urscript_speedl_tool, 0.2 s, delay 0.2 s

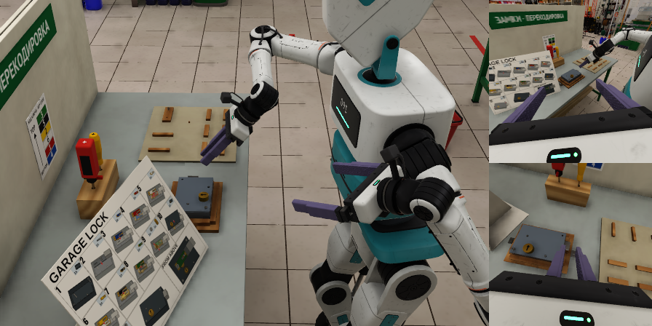R -113 944 1313, -64 77 -3, -5 0 100, 26. L 155 724 903, -64 41 65, 67 -13 73, 128. Base. Camera 1043, 0 59 81, 100 0 0

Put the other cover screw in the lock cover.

speedl(in_tool([0.024, 0.228, 0.028, -0.12, 0.00, 0.13]), a=5) # right
rq_move(204) # right
speedl(in_tool([0.000, 0.000, 0.000, 0.00, 0.00, 0.00]), a=5) # left
rq_move(0) # left
set_base([0.000, 0.000, 0.00])
